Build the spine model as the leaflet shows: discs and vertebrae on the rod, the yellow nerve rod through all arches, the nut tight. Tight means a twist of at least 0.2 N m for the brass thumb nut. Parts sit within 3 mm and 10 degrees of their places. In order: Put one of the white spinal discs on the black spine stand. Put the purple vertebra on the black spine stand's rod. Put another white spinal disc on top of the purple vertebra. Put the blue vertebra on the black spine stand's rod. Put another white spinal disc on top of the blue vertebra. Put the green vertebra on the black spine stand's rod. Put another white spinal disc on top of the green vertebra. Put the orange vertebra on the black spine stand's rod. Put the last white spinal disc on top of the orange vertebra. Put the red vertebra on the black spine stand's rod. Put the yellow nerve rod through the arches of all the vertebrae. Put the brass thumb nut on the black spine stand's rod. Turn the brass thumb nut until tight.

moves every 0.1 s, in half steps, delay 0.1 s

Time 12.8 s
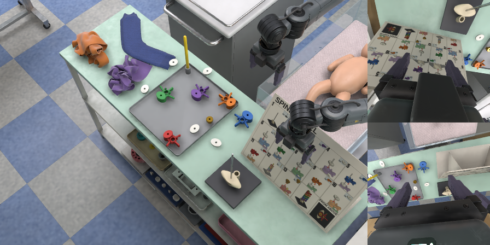C559 R549797475500600500568500427094e621747528 L565815410500600500432500573094e655750412

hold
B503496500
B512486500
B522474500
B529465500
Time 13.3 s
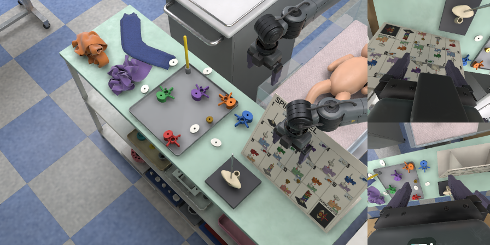C559 R544797475500600500568500427094e618747528 L561815411500600500432500573094e652750413

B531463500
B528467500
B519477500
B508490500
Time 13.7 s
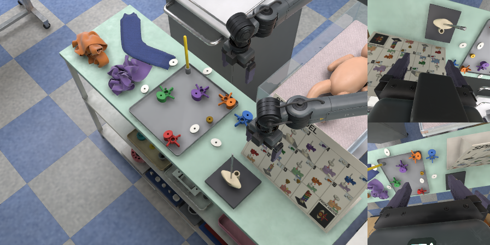C559 R524796478500600500568500427094e599747530 L540815414500600500432500573094e633750415

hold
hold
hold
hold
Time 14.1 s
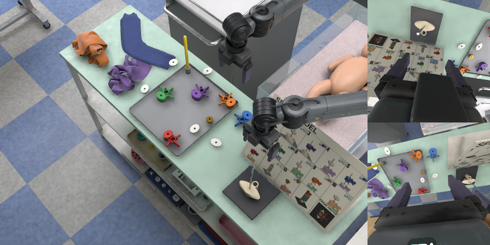C559 R523797478500600500568500427094e595747531 L540815414500600500432500573094e629750416

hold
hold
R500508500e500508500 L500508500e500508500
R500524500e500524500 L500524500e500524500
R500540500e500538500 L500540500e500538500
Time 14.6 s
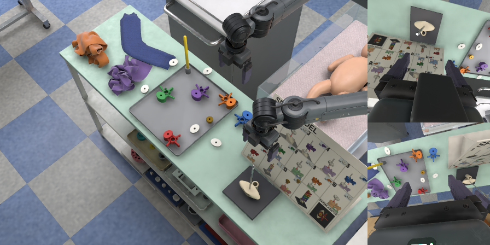C559 R523798478500600500568500427094e596748531 L539817414500600500432500573094e629751416

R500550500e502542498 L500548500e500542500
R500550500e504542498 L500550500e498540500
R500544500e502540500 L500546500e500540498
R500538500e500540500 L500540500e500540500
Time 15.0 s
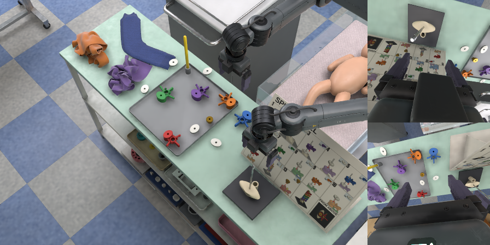C559 R523809478500600500568500427094e596756530 L539827414500600500432500573094e629759416

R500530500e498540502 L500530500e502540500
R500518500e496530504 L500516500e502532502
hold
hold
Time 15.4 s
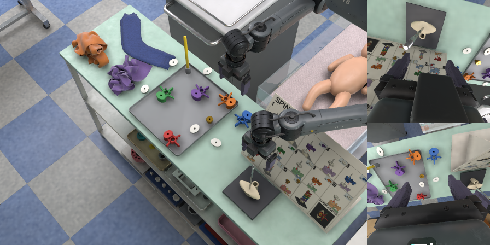C559 R523814478500600500568500427094e595765531 L539833414500600500432500573094e629768416

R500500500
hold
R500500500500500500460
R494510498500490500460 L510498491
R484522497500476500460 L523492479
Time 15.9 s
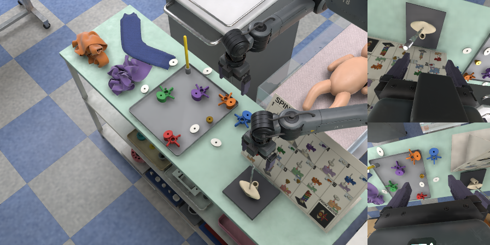C559 R523814478500600500568500427094e595765531 L539832414500600500432500573094e629768416

R472540494500452500500 L544486455
R457558490500430500460 L560478432
R451568487500416500463 L574476420
R447570487500410502500 L579478413
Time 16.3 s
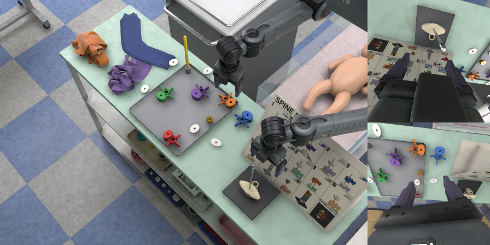C559 R517823477500600500589500454064e594767523 L548829405500600500432500573094e638770415

R447568489498408504500 L581478411
R449564491494408506500 L583478411
R451560489491408515500 L581480413
R453556487487408523500 L575480418
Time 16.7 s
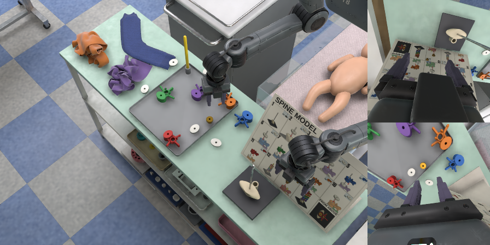C559 R504839474498600497595503530041e585770514 L568823383500600500432499573094e652772418

R455550489486412527500 L558484437
R457546488486412531500e461498552 L540488456
R461540488488414537500e454492571 L521494477
R465538490492416541500e448486579
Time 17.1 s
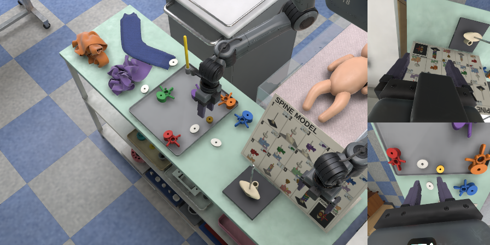C559 R496849471486598483560522577041e578770520 L579820371500600500432500573094e654772421

R467534490495416544500e448482575
R469530490497418548500e450480563
R475526491501422552500e455478553
R478522493505424556500e456478543
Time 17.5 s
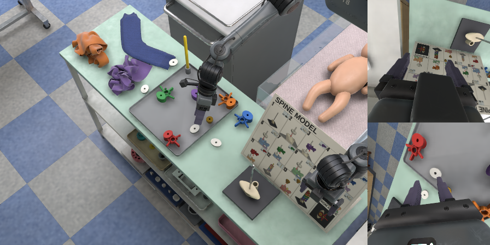C559 R488857468472590466493534594041e567767535 L580820370500600500432500573094e654772421

R482514493507428558500e462482534 L500500500
R486508493509434558500e469486526
R492506496509450546500e479490517
R496502498506468532500e481490511
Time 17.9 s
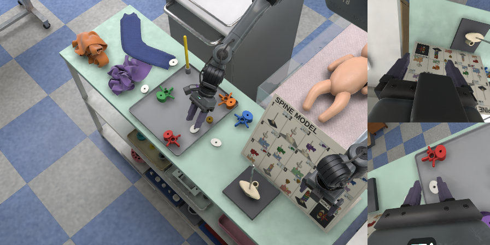C559 R484861467459577451435513575041e559763542 L580820370500600500432500573094e654772421

R498500498503482518500
R498500500500492508500e484492507
hold
hold
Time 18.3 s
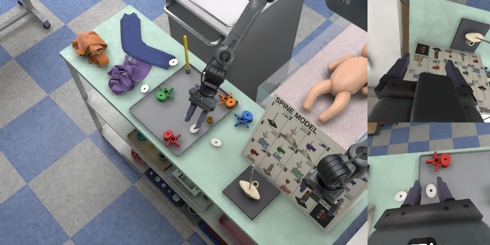C559 R483861466456572446422499563041e555761544 L580820370500600500432500573094e654771420

hold
hold
hold
R502510502500502500500
R504522502498506500500
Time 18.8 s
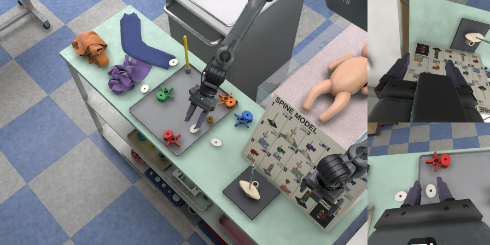C559 R483861466455571446422499563041e554761544 L580820370500600500432500573094e654771420

R504534502
R502538500498502500500
R500534500
R500526500500502500480
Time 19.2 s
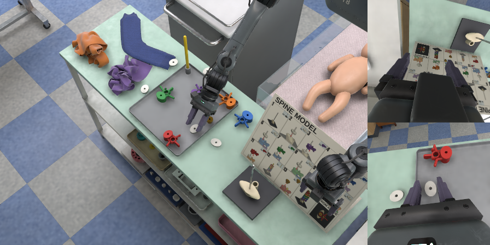C559 R484869467454571446424500565041e555763539 L580820370500600500432500573094e654771420

R500518502
R500512500500500500500
hold
hold
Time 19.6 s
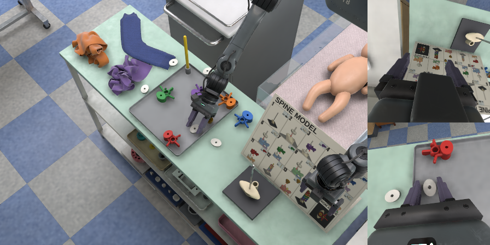C559 R484872467454571447425500566041e554765535 L580820370500600500432500573094e654771420

hold
hold
hold
hold
R500486500500500500490
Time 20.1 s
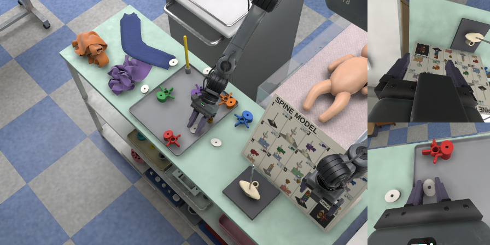C559 R484872467454571447425500566031e554765535 L580820370500600500432500573094e654771420

R502468498502498500500
R511448487506490500500
R522432469508480498500
R537426444514468495500
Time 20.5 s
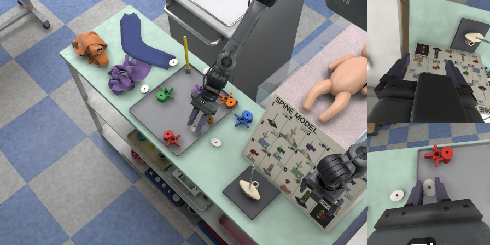C559 R485866466455572447422499563031e554763541 L580820370500600500432500573094e654771421

R550426425518454493500
R557426413518446491500
R559426410514442491500
R561426410510440493500
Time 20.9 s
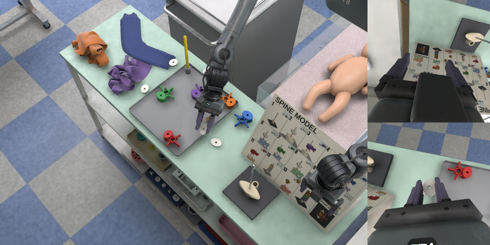C559 R495849451476580445407497536031e545757547 L580820370500600500432500573094e654771420

R563426410506438492500e437496452
R563424410502438492500e442500435
R561422410498438492500e444500423
R561422410491440490500
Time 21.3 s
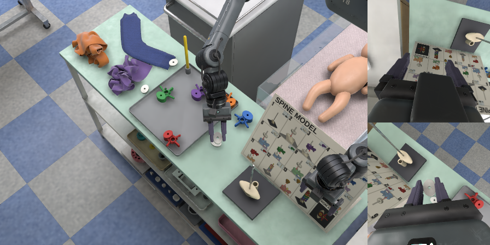C559 R509833431505583444400500491031e532755538 L580820370500600500432500573094e654772420

R561422410487440491500
R559424414483444491500
R555428419481450491500
R541446440486462493500e464480432
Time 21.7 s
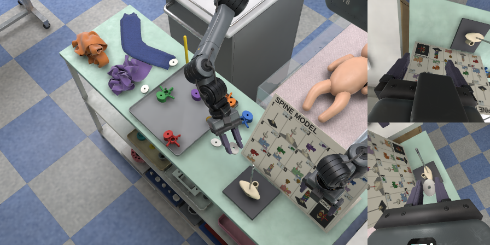C559 R522816412534577446414502449031e521754519 L580820370500600500432500573094e654772420

R524466463490476495500e474482457
R511482483494488496500
hold
R502498498
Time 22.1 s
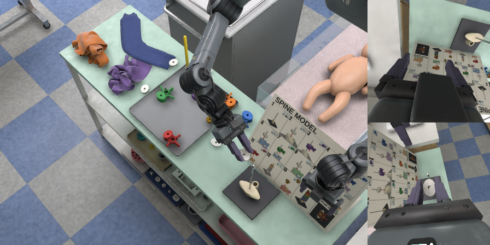C559 R528808403547571448426500433031e516751509 L580820370500600500432500573094e654772420

R500498498
hold
hold
hold
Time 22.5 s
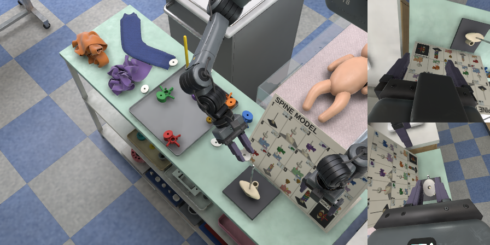C559 R528807403547571448426500433031e516751509 L580820370500600500432500573094e654772421

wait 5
R510500491
R519502481
R528504470
R530506468
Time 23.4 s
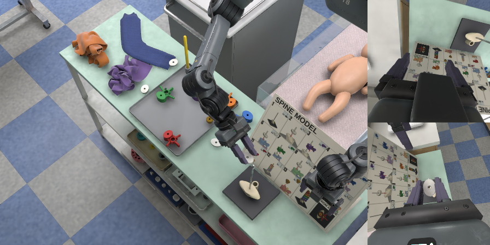C559 R531808400548571448426500433031e516752507 L580820370500600500432500573094e654772421

R523508477
R511514489
R504528498498500500500
R500546500
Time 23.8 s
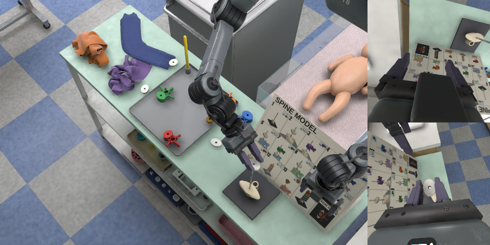C559 R535810396548571448426500433031e518753503 L580820370500600500432500573094e654772420

R500570500
R500588500
R502600500e504500472
R502604500500502500500e494490460
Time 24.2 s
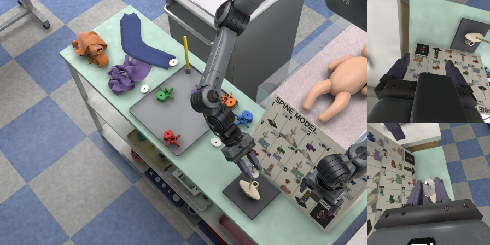C559 R535830396548570448426500433031e521755498 L580820370500600500432500573094e654772420

R502604500e493488448
R502602500e502490436
R500590500e516494429
R500572500e526496430
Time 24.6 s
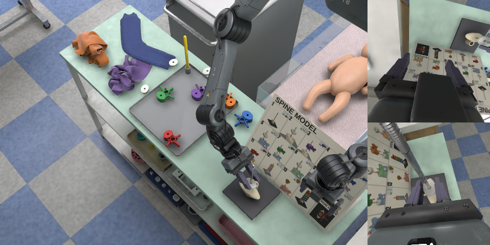C559 R535849396548570447426500433031e521753489 L580820370500600500432500573094e654772420

R500544500e519500453
R500522500502500500514e512498473
R498508500502500500510
hold
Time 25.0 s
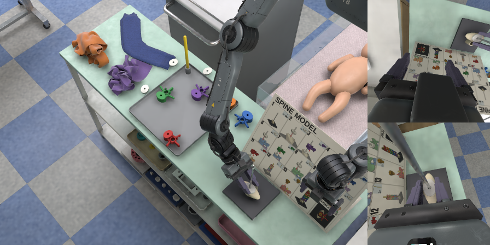C559 R535858396548570447426500433031e525752478 L580820370500600500432500573094e654772420

hold
hold
hold
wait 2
R492494508
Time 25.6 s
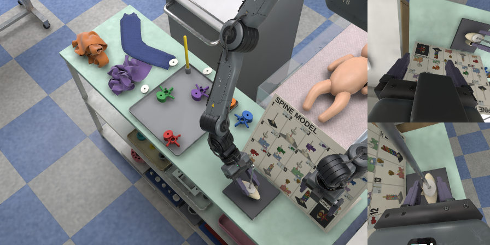C559 R535858396548571448426500433041e525752478 L580820370500600500432500573094e654772421

R483488521e470492534
R468480540502502500500e453484557
R459474556504506500500e444478573
R458482577512516499500e447476591
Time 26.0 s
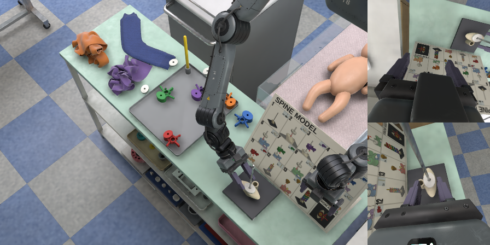C559 R530854402547571448425501434041e519750485 L580820370500600500432500573094e654772421

R463494596520526499483
R468506614526536499500
R469510622530544500500
R469512624530548500500
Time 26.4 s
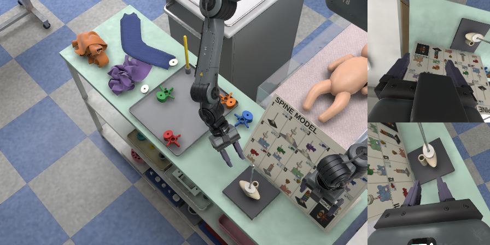C559 R522854424535580451412511454041e510746508 L580820370500600500432500573094e654772421

R469514624526550501500
R469514626522552503500
R469514626522552503500
R467512626518552505500
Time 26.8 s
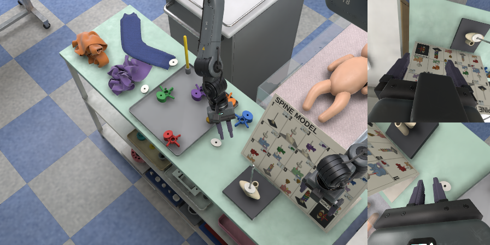C559 R515856452517589457401515493024e511741531 L580820370500600500432500573094e654772421

R467512624516554507500
R469512628514556507500
R469512624508556508500
R467512626507554510500
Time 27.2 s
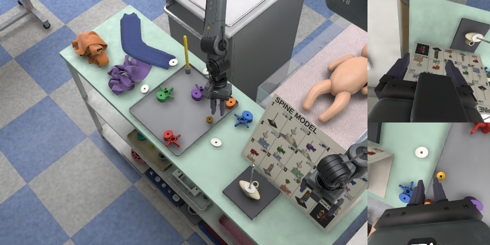C559 R508859480496594466407509536024e514734548 L580820370500600500432500573094e654772421

R467510626505554510500
R469508620501554510500
R472508612501548512500
R481506581499536510500
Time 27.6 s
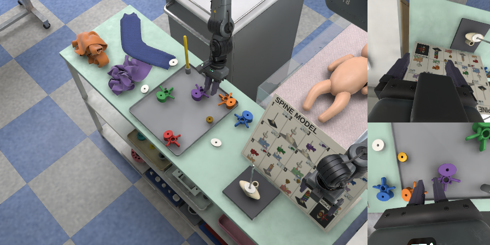C559 R501861507477594474429502570024e518728559 L580820370500600500432500573094e654772421

R487504549498522506500
R493504524500512504500
R499502510
hold
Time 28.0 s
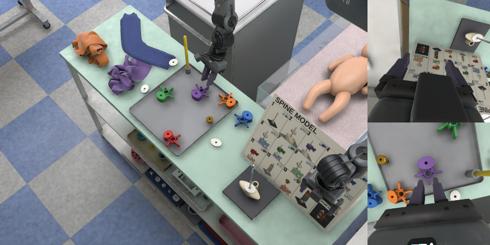C559 R499862517469592477440500580024e521727562 L580820370500600500432500573094e654772421

R500500500
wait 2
R502510500498500500500
R502522500
R504534500
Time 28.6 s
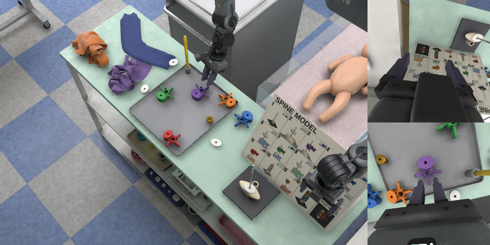C559 R499863517469592477440500580024e521728562 L580820370500600500432500573094e654772421

R500538500
R500534500
R500526500500500500476
R500518500
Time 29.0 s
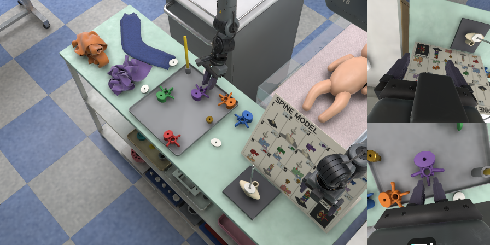C559 R499870517469592477440500580024e524734559 L580820370500600500432500573094e654772420

R500512502
hold
hold
hold
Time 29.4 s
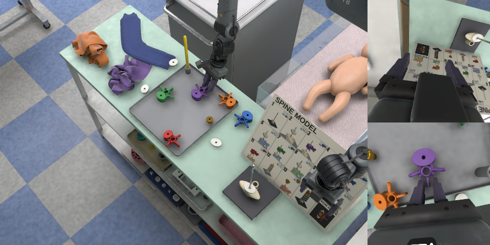C559 R499873517469592476440500580017e525737558 L580820370500600500432500573094e654772420

hold
hold
hold
R500486500
R500468496
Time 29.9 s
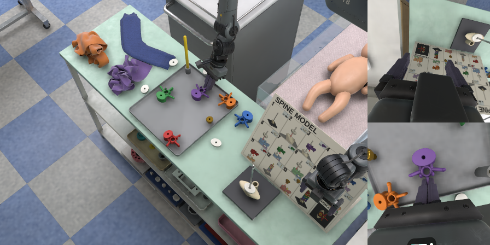C559 R499873517469592477440500580006e525737558 L580820370500600500432500573094e654772421

R505448482
R514436461500498500500
R524434433
R533438410500498500500
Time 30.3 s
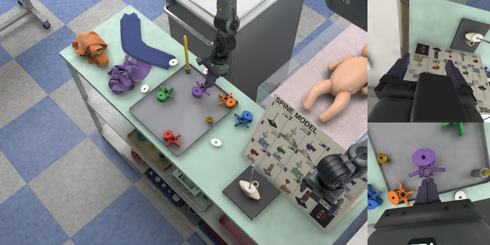C559 R501861511469592477440500580006e521728562 L580820370500600500432500573094e654772421

R538440398500496500500
R540442394
R538442392498498500500
R540444392498496500500
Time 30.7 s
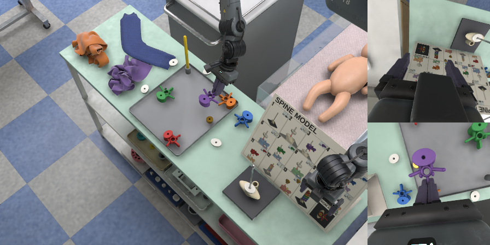C559 R509849492469592476438500579006e519727560 L580820370500600500432500573094e654772420

R540442392500496500500
R540442392
R540442392500498500500
R540442392500496500500
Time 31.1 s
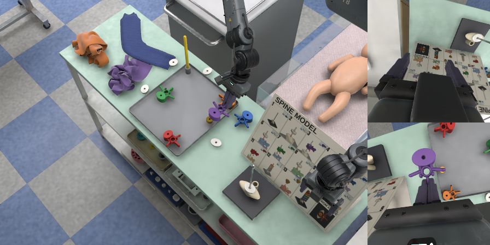C559 R517836468470592475436500577006e519734554 L580820370500600500432500573094e654772420

R538442392500496500500
R538442392
R540442394500498500500
R542444393500496500500
